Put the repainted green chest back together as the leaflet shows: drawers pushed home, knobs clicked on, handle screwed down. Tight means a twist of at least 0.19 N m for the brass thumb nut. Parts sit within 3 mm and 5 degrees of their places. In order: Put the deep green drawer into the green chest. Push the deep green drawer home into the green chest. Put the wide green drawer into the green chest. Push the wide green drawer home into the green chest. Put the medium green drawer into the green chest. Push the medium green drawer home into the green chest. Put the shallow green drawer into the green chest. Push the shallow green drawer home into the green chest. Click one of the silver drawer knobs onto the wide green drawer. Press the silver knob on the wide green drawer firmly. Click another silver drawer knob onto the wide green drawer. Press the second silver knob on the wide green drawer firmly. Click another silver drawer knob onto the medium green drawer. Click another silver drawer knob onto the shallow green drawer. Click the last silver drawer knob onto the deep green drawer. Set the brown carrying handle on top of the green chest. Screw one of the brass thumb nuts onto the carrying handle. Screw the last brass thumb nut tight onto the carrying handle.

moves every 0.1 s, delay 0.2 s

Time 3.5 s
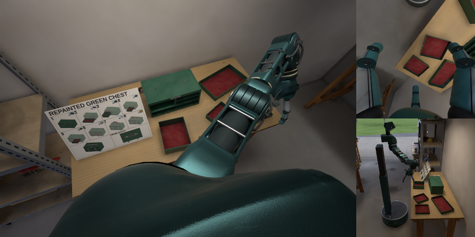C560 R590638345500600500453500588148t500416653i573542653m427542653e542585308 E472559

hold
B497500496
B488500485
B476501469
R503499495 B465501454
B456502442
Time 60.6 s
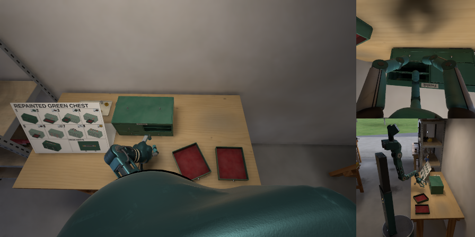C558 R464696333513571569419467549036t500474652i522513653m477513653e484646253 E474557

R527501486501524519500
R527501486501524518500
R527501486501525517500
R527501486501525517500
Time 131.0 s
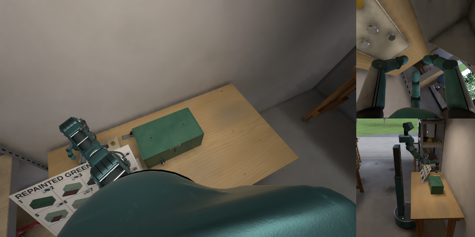C558 R383691312457581459459442429039t500473652i524514653m476514652e450624280 E474557

hold
hold
hold
R500500501
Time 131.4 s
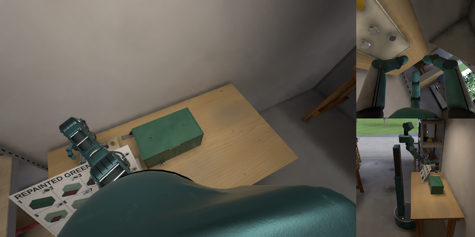C558 R383691312457581459458443430039t500473652i524514653m476514652e449624280 E474557

hold
hold
hold
B504500500
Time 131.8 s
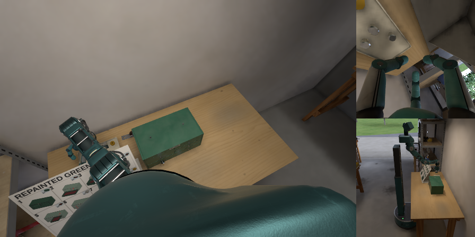C558 R383691312457581459458442430039t500473652i524514653m476514652e449624280 E474557

B516500500
B532500499
B544500499
B548500499
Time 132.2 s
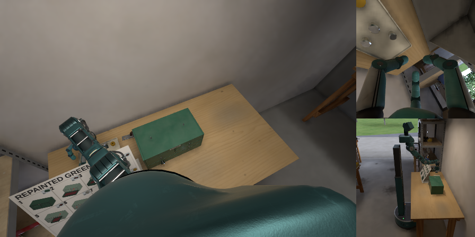C557 R382690313457581460458443429039t500473652i524514653m476514652e447624285 E474557

B542500499
B528500499
hold
hold
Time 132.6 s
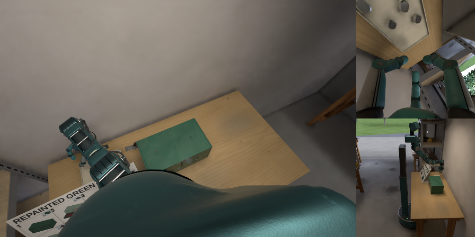C558 R383692310458581459458442430039t500473652i524514653m476514652e450623278 E474557

hold
hold
hold
hold
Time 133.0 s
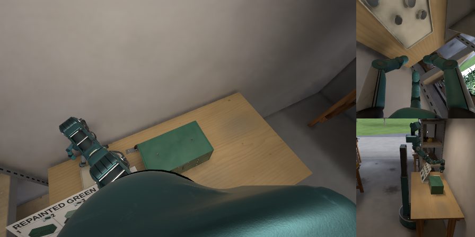C558 R382691313457581460458443430039t500473652i524514653m476514652e448624282 E474557

hold
hold
hold
R505501497498511497500
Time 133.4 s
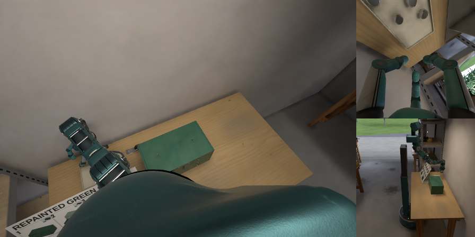C558 R383691311457581459458442430039t500473652i524514653m476514652e450623279 E474557

R506505498495522494500
R507508498494527493500
R507507498494528493500
R508506497494528493500
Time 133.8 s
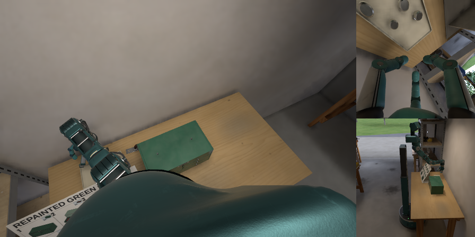C558 R384692312455581464445442439039t500473652i524514653m476514652e449625280 E474557

R508505495494527492500
R508505496494527492500
R508506497494527493500
R508506497494527493500
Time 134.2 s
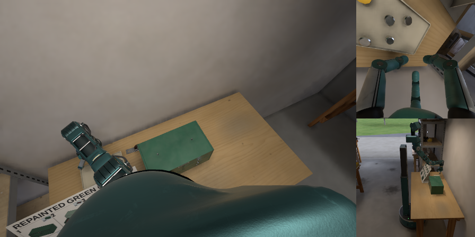C558 R387695310451584476421446472039t500473652i524514653m476514652e451627277 E474557

R507506497494527492500
R507505497495527492500
R507505497495527492500
R507505496494527493500
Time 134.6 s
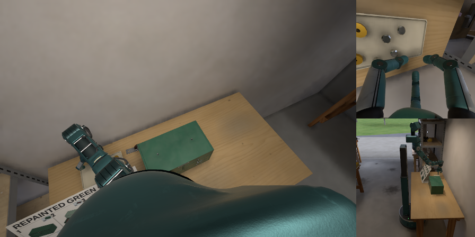C558 R390697309453588488412454510039t500473652i524514653m476514652e452628276 E474557

R507505497494527493500
R508506497494528492500
R507505497494528492500
R507504497494527492500
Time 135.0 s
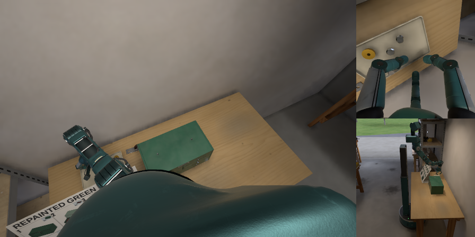C558 R394700308461592499419466548039t500473652i524514653m476514652e452628276 E474557

R508505497495527492500
R508505497495527492500
R508505497494527493500
R508504498495527493500
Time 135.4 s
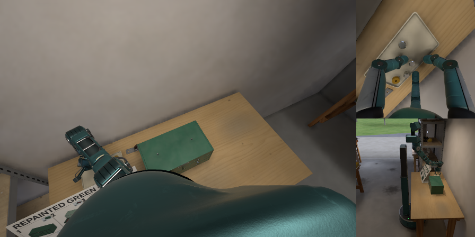C558 R397702307475597505445481582039t500473652i524514653m476514652e452627277 E474557

R508505497495528493500
R508505496495528492500
R508505497494527492500
R507505497495527493500
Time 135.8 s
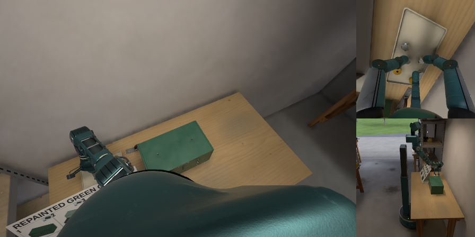C558 R401704305487599506481492598039t500473652i524514653m476514652e453627278 E474557

R507505497495525494500
R505503498497516496500
hold
R500500500500501500500
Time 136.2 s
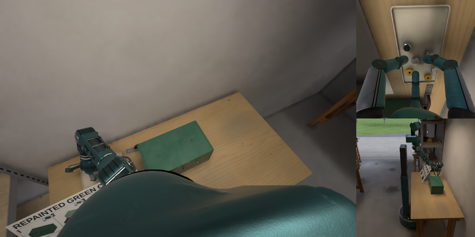C558 R404706304499600501517500598039t500473652i524514653m476514652e454628279 E474557

hold
hold
R500507500t500503500i497498500m502499500
R500514500t500505500i495497500m504498500
R500515500t500505500
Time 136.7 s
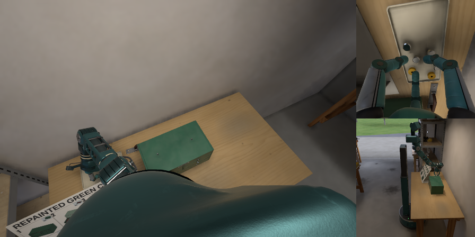C558 R405706304500600500520500598039t500473652i524514653m476514652e454628279 E474557

R499512501t500505500i495497500m504498500
Rt500505500i495497500m504498500
R500502500t500505500i495497500m504498500
Rt500505500i495497500m504498500
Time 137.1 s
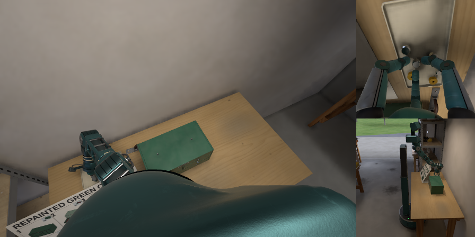C558 R405712304500600500520500598029t500478652i519511653m479512652e451625281 E474557

Rt500505500i495497499m504498500
Rt500505500i495497499m504498500
Rt500505498i493496497m506497498
Rt500515491i480488487m519489488
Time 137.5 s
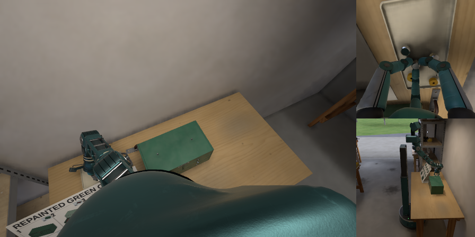C558 R404713304500600500520500598017t500484653i514508653m484509653e451624281 E474557

Rt500525484i469482475m531482477
R500498501t500527481i466480470m534481472
R502486504t500526483i467481472m533481473
R508475510500502500500
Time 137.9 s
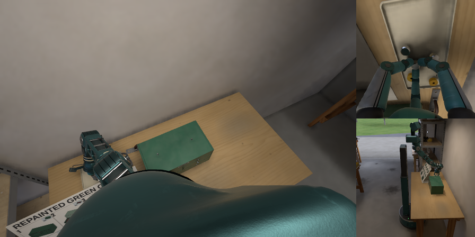C558 R405713304500600500520500598013t500486652i512507652m485509652e451624281 E474557

R522475526500505500500
R536480542501508500500
R544484550503510501500
R546485550506511502500
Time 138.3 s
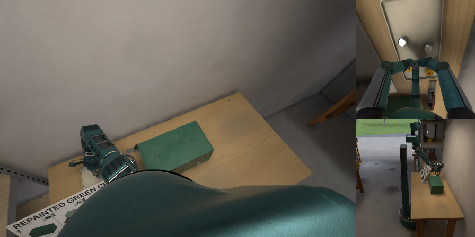C558 R411704312500600501524499597013t500487651i512507652m485509652e459628283 E474557

R548485547509511504500
R549484543512511505500
R552483538514511505500
R554481535515511505500
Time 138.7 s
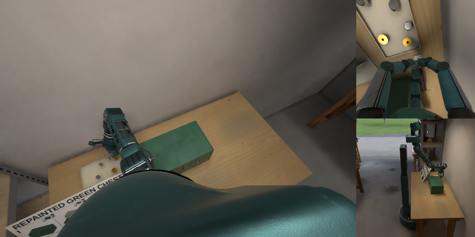C558 R430697332495599511539492592013t500487651i512507652m485509652e473633284 E474557

R556480531517509505500
R557479527518508505500
R559478522518507505500
R560477518518506504500
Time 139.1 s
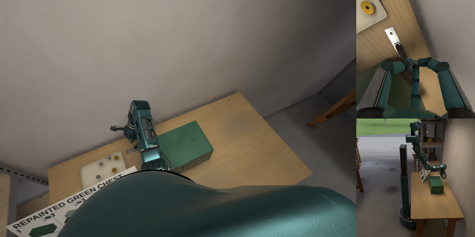C558 R453689348490594534553476581013t500487651i512507652m485509652e486639278 E474557

R561477513517505503500
R562479510517504502500
R565482507516502501500
R566485504515500500500
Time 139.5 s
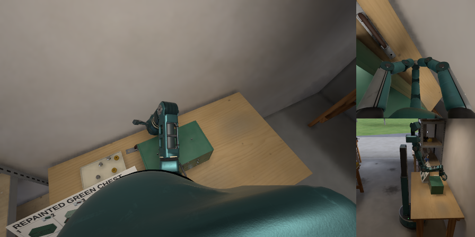C558 R475680355488583554561463570013t500487651i512507652m485509652e494642272 E474557

R566487501514499500500
R567491497513498500500
R567494493513498500500
R567497489513498499500
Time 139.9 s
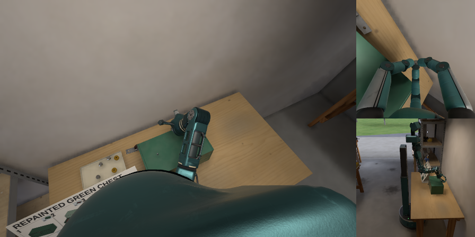C558 R503673357487569572562449560013t500487651i512507652m485509652e502643267 E474557

R566500484512497499500
R564504478511497500500
R558511469511496501500t500525484i467482473m534481473
R549518460511496502500i467482473m534481473
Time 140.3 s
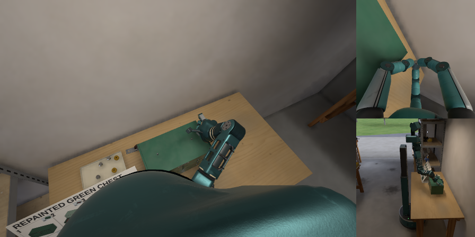C558 R535671352483552583560438551013t500487651i512507652m485509652e515642263 E474557

R535525452510496504500i467482473m534481473
R520531447509495506500i467482473m534481473
R502536446508495507500i467482473
R487539449508496509500i467482473
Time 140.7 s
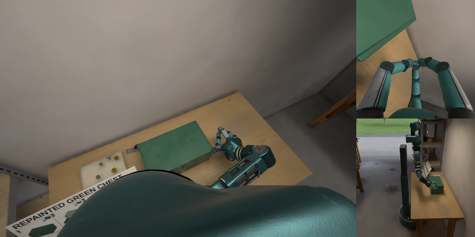C558 R552677337476539589560434545013t500487651i512507652m485509652e521641258 E474557

R473541453506496511500i467483473m534481472
R464539458504497511500i467483473m534481472
R457537464502497512500i467483473m534481472
R454534470501497513500i467483473m534481472
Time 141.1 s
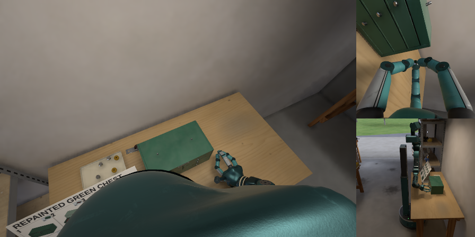C558 R546695313465523591567438542013t500487651i512507652m485509651e521643249 E474557

R460525482500497510500i467483473m534481472
R470516494499498507500i467483473m534481472
R484508500i467483473m534481472
R495503501499499501500i466483473m534481472
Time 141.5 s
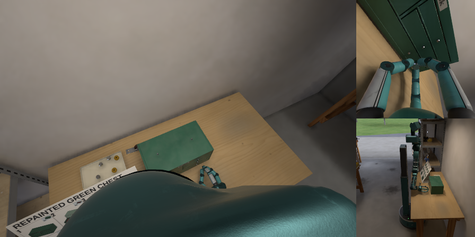C558 R530706303459515590574448542013t500487651i512507652m485509651e520643248 E474557

Ri466483473m534481472
Ri466483473m534481472
Ri466483473m534481472
Ri466483473m534481472
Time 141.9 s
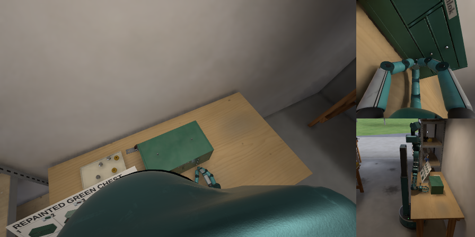C558 R526708303457515589575451544013t500487651i512507652m485509651e520643248 E474557

Ri466483473m534481472
R499502503503501501500i466483473m534481472
R498502505505501502500i466483473m534481472
R498501507i466483473m534481472
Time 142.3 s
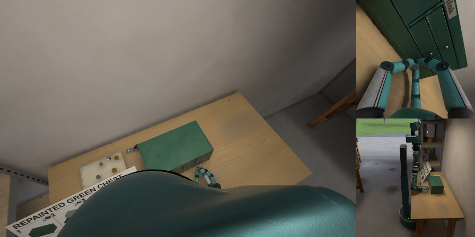C558 R526708303457514589575451544013t500487651i512507652m485509651e520643248 E474557

R498500507501500501500i466483473m534481472
R497500506i466483473m534481472
R498500504i466483473m534481472
R498501503i466483473m534481472
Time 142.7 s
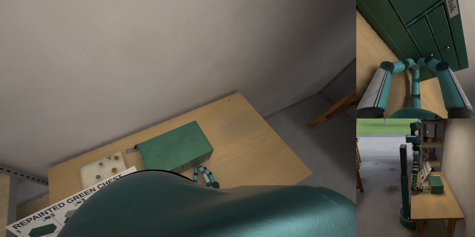C558 R525709306458509590577451541013t500487651i512507652m485509651e525641250 E474557

R499502502i466483473m534481472
R499502502i466483473m534481472
R498502503i466483473m534481472
Ri466483473m534482472
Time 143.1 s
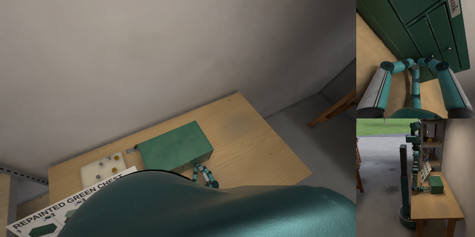C558 R525709307458509590577450541013t500487651i512507652m485508651e527640251 E474557

Ri466484474m534482472
Ri466484474m534481472
Ri466484474m534482472
Ri466484474m534482472
Ri466484474m534482472
R499500502i466484474m534482472
R499500501i466484474m534482472
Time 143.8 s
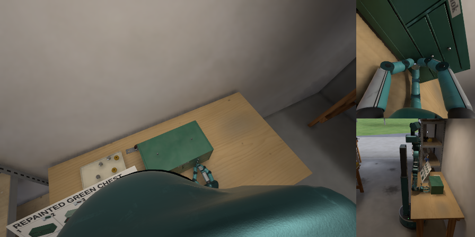C558 R524709307458509590577450541013t500487651i512507651m485509651e527640252 E474557

R500500498i467484474m534482472
R502501495i467484474m534481471
R503500494i467484474m534481471
R503500495i466484474m534482471
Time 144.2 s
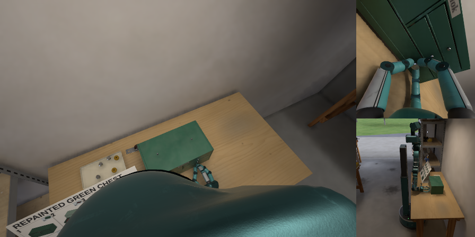C558 R524709307458509590577451541013t500487651i512507651m485509651e526641251 E474557

Ri467484474m534482471
Ri467484474m534481471
Ri467484474m534481471
Ri467484474m534482471
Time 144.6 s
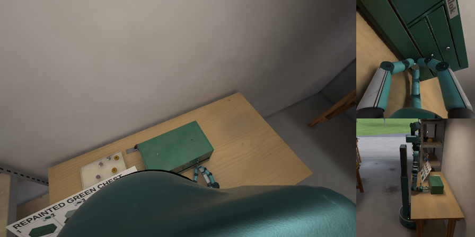C558 R525709305458509590577451541013t500487651i512507651m485509651e527640250 E474557

Ri467484474m534482471
Ri467484474m534481471
Ri467485474m534481471
R500501502i467485474m534481471
R499501505i467485475m534481471
R497500506i467485475m534481471
R497500506i467485475m534481471
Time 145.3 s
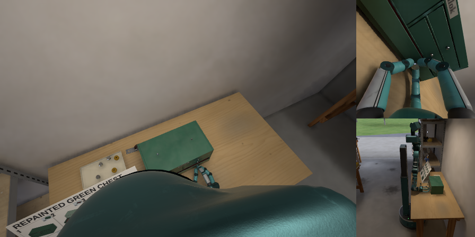C558 R525709305458509590577450541013t500487651i512507651m485509651e528640251 E474557

R497501505i467485475m534481471
Ri467485475m534481471
Ri467485475m534482472
Ri467485475m534482471
